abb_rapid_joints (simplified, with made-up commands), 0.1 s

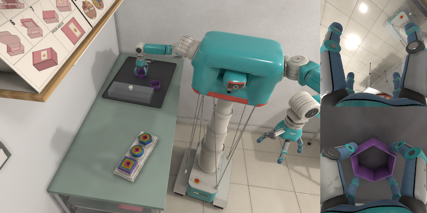R joints -53 20 69 80 57 -86 -50, -233 -663 882, 0 0 -100, 83 -56 0, 76, tips 0 -45 123, 44 0 123, 0 44 123, -44 0 123. L joints 87 54 -60 94 -81 104 -31, 473 213 1222, 0 0 -100, 0 -100 0, 126, tips 0 73 123, 73 0 123, 0 -73 123, -73 0 123. Torso joints 579. Base. Camera 1115 -58 1929, -68 -23 -69, -32 95 1
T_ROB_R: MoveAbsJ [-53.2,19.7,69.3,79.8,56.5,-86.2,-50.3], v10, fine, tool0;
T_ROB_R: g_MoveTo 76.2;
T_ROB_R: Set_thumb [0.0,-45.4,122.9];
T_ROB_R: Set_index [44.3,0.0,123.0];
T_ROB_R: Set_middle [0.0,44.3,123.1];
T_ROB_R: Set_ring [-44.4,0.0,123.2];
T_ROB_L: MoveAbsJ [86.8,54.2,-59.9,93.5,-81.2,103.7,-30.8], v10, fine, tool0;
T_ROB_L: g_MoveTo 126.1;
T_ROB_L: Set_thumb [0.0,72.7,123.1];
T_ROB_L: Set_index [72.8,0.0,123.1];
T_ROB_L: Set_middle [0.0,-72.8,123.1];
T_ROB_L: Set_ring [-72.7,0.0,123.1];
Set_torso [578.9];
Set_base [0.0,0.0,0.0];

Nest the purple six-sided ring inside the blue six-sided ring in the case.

T_ROB_R: g_MoveTo 59.8;
T_ROB_R: Set_thumb [0.0,-41.2,122.9];
T_ROB_R: Set_index [38.3,0.0,122.5];
T_ROB_R: Set_middle [0.0,38.2,122.6];
T_ROB_R: Set_ring [-39.1,0.0,122.7];
T_ROB_L: Set_ring [-72.8,0.0,123.1];
Set_base [0.1,0.0,0.0];
